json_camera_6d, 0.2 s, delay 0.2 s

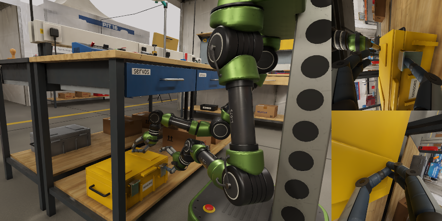R -174 230 1129, -75 63 19, -65 -76 -6, 0, tips 0 1 143, 12 7 148, -12 7 148. L -7 253 1028, -63 9 77, 14 99 0, 75, tips 0 48 145, 12 -44 147, -12 -44 147. Camera 585, 2 -99 -17
{"right": {"position": [-0.174, 0.230, 1.129], "rotation": [-0.100, 0.168, -0.981, -0.651, -0.756, -0.064], "gripper": 0.000, "thumb": [0.000, 0.001, 0.143], "index": [0.012, 0.007, 0.148], "middle": [-0.012, 0.007, 0.148]}, "left": {"position": [-0.007, 0.253, 1.028], "rotation": [0.760, -0.107, 0.641, 0.138, 0.990, 0.000], "gripper": 0.075, "thumb": [0.000, 0.048, 0.145], "index": [0.012, -0.044, 0.147], "middle": [-0.012, -0.044, 0.147]}}

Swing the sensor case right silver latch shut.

{"right": {"position": [-0.170, 0.250, 1.129], "rotation": [-0.107, 0.162, -0.981, -0.637, -0.769, -0.057], "gripper": 0.000, "thumb": [0.000, -0.006, 0.145], "index": [0.012, 0.003, 0.146], "middle": [-0.012, 0.002, 0.146]}, "left": {"position": [-0.018, 0.251, 1.037], "rotation": [0.760, -0.095, 0.643, 0.104, 0.994, 0.024], "gripper": 0.059, "thumb": [0.000, 0.042, 0.147], "index": [0.012, -0.045, 0.147], "middle": [-0.012, -0.045, 0.147]}}
